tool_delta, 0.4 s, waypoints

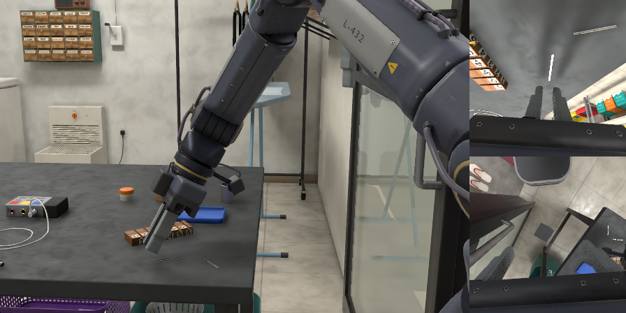R 231 64 861, 0 100 0, -87 0 -50, 110. L -134 327 811, -47 87 -16, 32 0 -95, 16. Camera 361, 0 22 98, 100 0 0

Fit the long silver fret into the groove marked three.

R500500500500500500500 L509502518
